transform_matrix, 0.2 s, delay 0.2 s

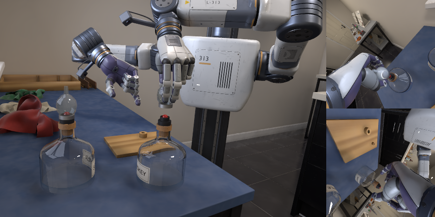R 434 -225 980, 72 49 -49, -68 65 -33, 44, tips 15 6 124, 15 87 126, 6 43 74, -10 40 66, -21 39 60. L 519 -87 1020, -1 2 -100, -88 -48 0, 36, tips 15 -21 124, 24 -72 125, 6 -72 125, -10 -42 56, -22 -42 51. Base. Camera 1057 40 1126, -94 -23 -25, -26 96 7
right matrix: -0.158 -0.679 0.717 0.434 -0.574 0.654 0.493 -0.225 -0.803 -0.334 -0.493 0.980; gripper: 0.044; thumb: 0.015 0.006 0.124; index: 0.015 0.087 0.126; middle: 0.006 0.043 0.074; ring: -0.010 0.040 0.066; little: -0.021 0.039 0.060
left matrix: 0.480 -0.877 -0.014 0.519 -0.877 -0.481 0.024 -0.087 -0.028 0.001 -1.000 1.020; gripper: 0.036; thumb: 0.015 -0.021 0.124; index: 0.024 -0.072 0.125; middle: 0.006 -0.072 0.125; ring: -0.010 -0.042 0.056; little: -0.022 -0.042 0.051
base: 0.000 0.000 0.000

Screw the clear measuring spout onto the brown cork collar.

right matrix: -0.158 -0.679 0.717 0.435 -0.575 0.653 0.493 -0.224 -0.803 -0.334 -0.494 0.980; middle: 0.006 0.044 0.073
left matrix: 0.480 -0.877 -0.003 0.519 -0.877 -0.480 0.029 -0.088 -0.027 -0.011 -1.000 1.015; gripper: 0.022; thumb: 0.017 -0.039 0.120; index: 0.023 -0.062 0.123; middle: 0.006 -0.062 0.122; ring: -0.010 -0.042 0.057; little: -0.021 -0.041 0.052
